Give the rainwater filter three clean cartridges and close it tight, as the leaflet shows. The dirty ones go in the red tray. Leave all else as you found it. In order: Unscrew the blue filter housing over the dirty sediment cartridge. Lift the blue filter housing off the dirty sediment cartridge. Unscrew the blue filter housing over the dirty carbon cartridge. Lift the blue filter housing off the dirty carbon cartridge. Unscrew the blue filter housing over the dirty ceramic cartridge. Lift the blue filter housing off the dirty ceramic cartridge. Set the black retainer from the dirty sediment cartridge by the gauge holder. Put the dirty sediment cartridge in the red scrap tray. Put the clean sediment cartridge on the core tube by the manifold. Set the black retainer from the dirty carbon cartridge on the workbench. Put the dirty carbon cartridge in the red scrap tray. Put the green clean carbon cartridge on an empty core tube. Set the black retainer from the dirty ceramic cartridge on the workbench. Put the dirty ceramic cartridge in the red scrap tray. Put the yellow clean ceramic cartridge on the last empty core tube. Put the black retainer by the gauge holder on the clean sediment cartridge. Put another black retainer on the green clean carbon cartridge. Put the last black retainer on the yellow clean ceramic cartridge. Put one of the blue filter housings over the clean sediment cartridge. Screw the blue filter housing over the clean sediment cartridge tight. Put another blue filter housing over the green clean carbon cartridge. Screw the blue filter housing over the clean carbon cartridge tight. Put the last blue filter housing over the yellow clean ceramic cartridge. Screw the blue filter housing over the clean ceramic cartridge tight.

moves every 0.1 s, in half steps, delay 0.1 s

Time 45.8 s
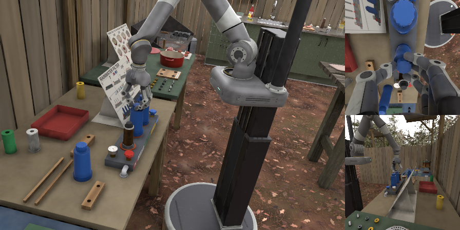C529 R476649543500600500597500475038t500472675i530512674m500533679r470512674e528505581

R504500500500584500500t500497500i500505501m500504500r500505501
R504500502500602500500t500488500i500520503m500510499r500520503
R502500504500604500500t500485500i500522503m500507499r500521503
R502500502500602500500t500488500i500519503m500502499r500519503
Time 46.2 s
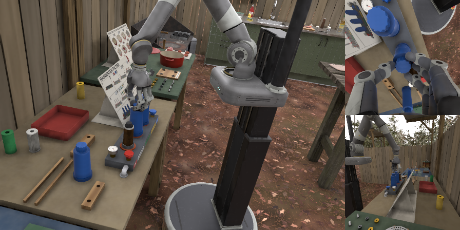C529 R476649543500600500563500422051t500466676i530522676m500540679r470523676e529502574

R500500500500604500500t500496500i500511501m500497499
R500498500500604500500i500505501r500505501
R502498500500602500500
R504500500500602500500
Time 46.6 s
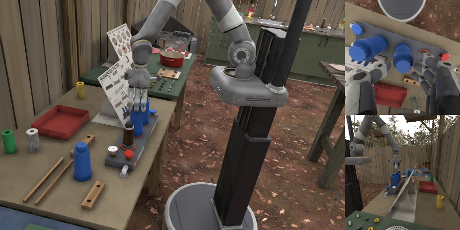C529 R476649543500600500487500401057t500458676i530537678m500539678r470537678e530500566

R502500500500602500500i500501500r500501500
R502500500500602500500
R502500498500602500500
R502500498500602500500
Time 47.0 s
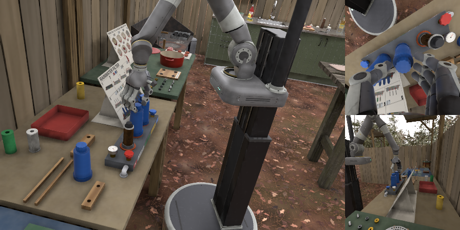C529 R477649543500600500414500449057t500459676i530538678m500539678r470538678e531498558

R500500498500602500500
R500500498500602500500
R500500498500602500500
R500498498500602500500
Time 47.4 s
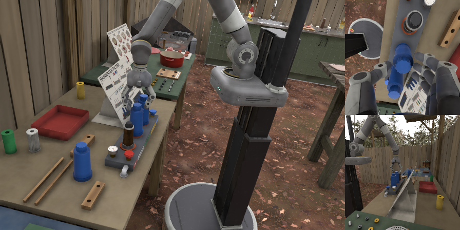C529 R477649542500600500401500517057t500459676i530538678m500539678r470538678e532498550

R500500498500602500500
R498500498500602502500
R498500498500602502500e505502467
R500500500500604500500
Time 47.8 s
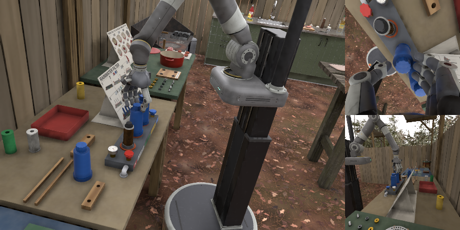C529 R477649542500600500444500583057t500459676i530539678m500539678r470538678e533499542

R500500500500602500500
R498500500500602500500
R498500500500602500500
R498500500500602500500
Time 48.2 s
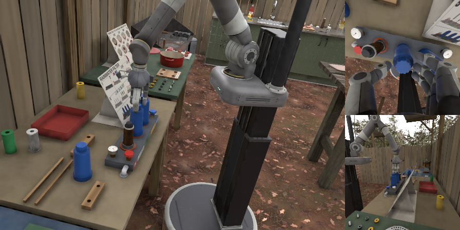C529 R476649542500600500522500598057t500459676i530539678m500539678r470538678e534500533

R500500500500602500500
R500500502502602500500
R500500502502602500500e504514459
R498502500500602500500
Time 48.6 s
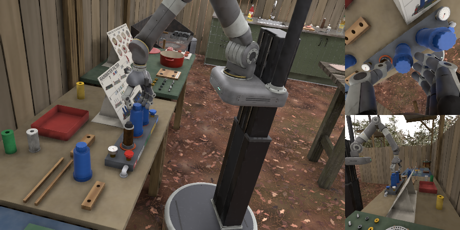C529 R476649542500600500585500552057t500459676i530539678m500539678r470538678e536503524

R498502502500602500500
R500500502500602500500
R500500500500596500500
R500500502502558500500
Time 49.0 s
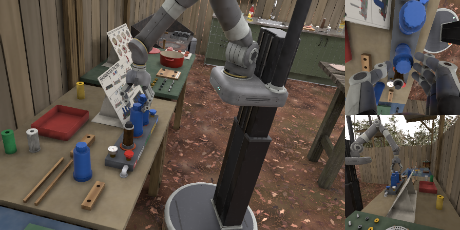C529 R476649542500600500594500466057t500459676i530539678m500539678r470538678e537508514

hold
R500500500500500500500
hold
Rt500504500i500496500m500496500r500496500
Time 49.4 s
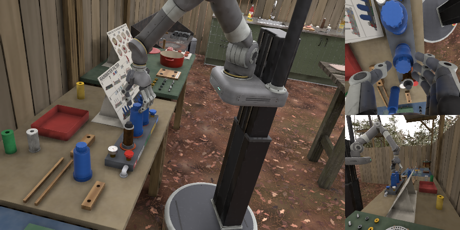C529 R476649543500600500591500459057t500459676i530539678m500539678r470538678e537508512

Rt500512500i500488500m500488500r500488500
Rr500488500
Rt500512500i500488500m500488500r500488500
Rt500505500i500498500m500499500r500499500
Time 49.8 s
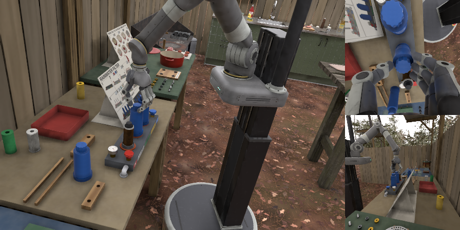C529 R476649542500600500591500459040t500468676i530529678m500531678r470528678e537508512

Rt500501499m500498499r500501499
Rt500504498i500501499m500496498r500501499
Rt500506497i500498499m500494498r500498499
R500500502500494500500i500498499
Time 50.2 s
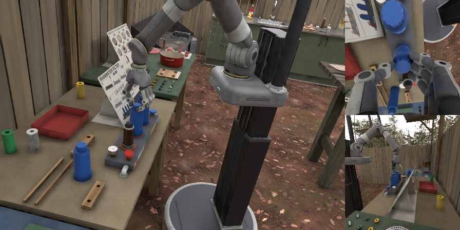C529 R476649543500600500591500459037t500470675i530527677m500531678r470527677e537508512

R500500500500456500500t500508498i500496499m500492498r500496499
R500498500500414500500
R500498500500398500500
R500498500500398500500m500491498r500498500
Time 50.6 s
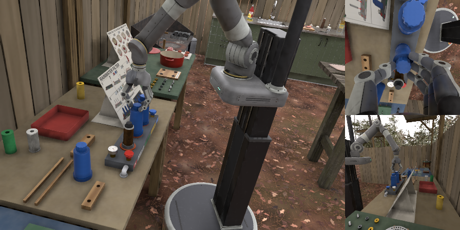C529 R476649542500600500599500513036t500471675i530523677m500531678r470523676e536505519

R502498500500398500500
R502498500500396500500
R502498500498398500500
R502498500498398500500
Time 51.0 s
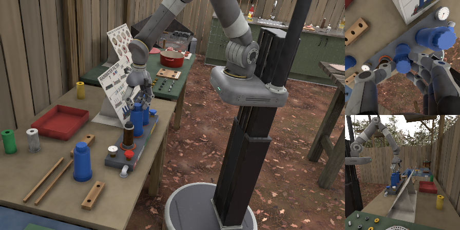C529 R476649542500600500559500580036t500471675i530523677m500531678r470522677e535501529

R500498500500398500500
R500498500500396500500e494490547
R500498500500396500500
R500498502500398500500
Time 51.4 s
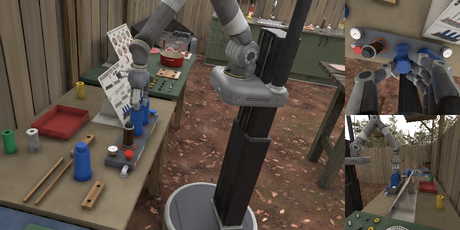C529 R477649542500600501482499598036t500471675i530523677m500531678r470522677e534499539

R500498502500398500500
R500500502498398498500
R500500502498398498500
R500498502500398500500
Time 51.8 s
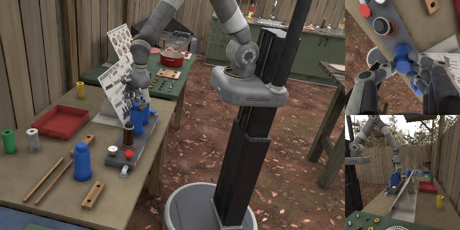C529 R477649542500600500417500556036t500471675i530523677m500531678r470522677e533498547

R500498500500396500500
R500500500500396500500
R498500502500398500500
R498498500500398498500
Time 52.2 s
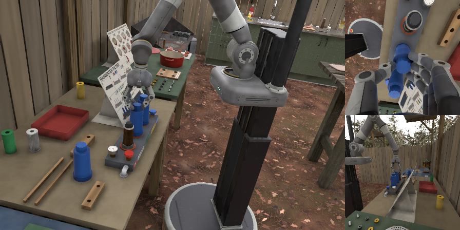C529 R477649543499600501405500469036t500471675i530523677m500531678r470522677e532498555

R498498500500398498500
R498500500500398500500
R500500500500398500500
R500500500500398498500
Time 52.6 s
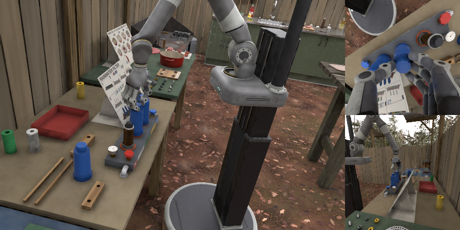C529 R477649543499600500448500415036t500471675i530523677m500531678r470522677e531499563

R498500500500396498500
R498500500500396500500
R500498500500398500500
R500500500500398500500
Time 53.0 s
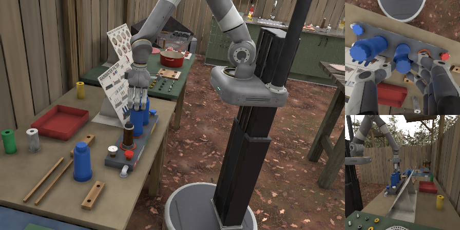C529 R476648543500600500526500403036t500471675i530523677m500531678r470522677e530501571

R500500498500398500500
R500498498500398500500
R500500498502396500500
R500500498502404500500
